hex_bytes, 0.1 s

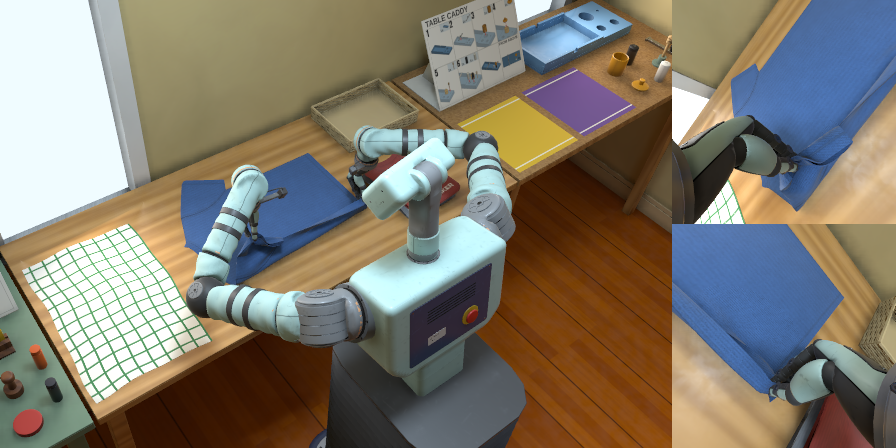R 154 1445 1448, 30 87 -40, -52 50 69, 0, tips 13 31 105, 18 42 105, 4 40 104. L -134 1388 1239, 22 91 -36, 48 -43 -76, 0, tips 11 -33 105, 19 -41 105, 3 -42 106. Base. Camera 1491, 4 73 68, 100 -6 0

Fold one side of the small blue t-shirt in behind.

8048147FD8458027FFFFF8008008008008008008008008007FC7B27F07D98207D5FFF800800800800800800800800800800800800
